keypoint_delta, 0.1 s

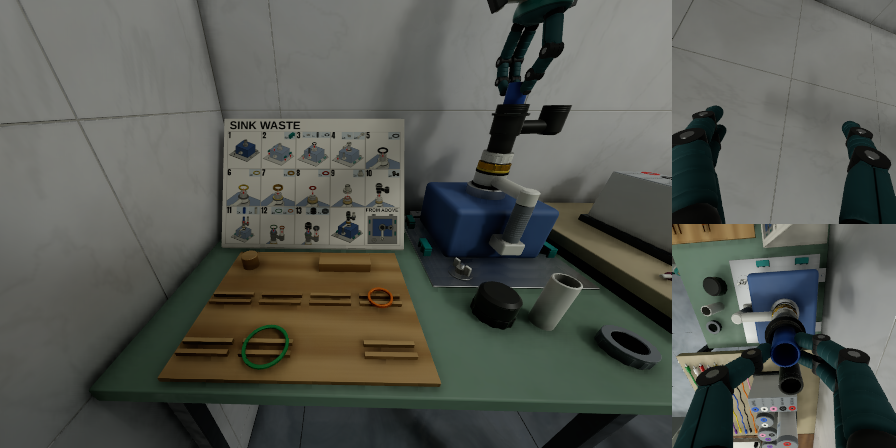R 328 -27 471, 4 100 -1, 3 0 100, 23, tips 0 -21 145, 12 19 146, -12 20 146. L -145 -616 117, -77 10 63, 20 97 10, 126, tips 0 75 145, 12 -74 147, -12 -74 147. Base. Head -27 29. Camera 285, 0 48 88, 100 0 0

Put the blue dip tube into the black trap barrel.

R500506500500500515500500485t500512496i500490497m500490497 L500500500 B500500500
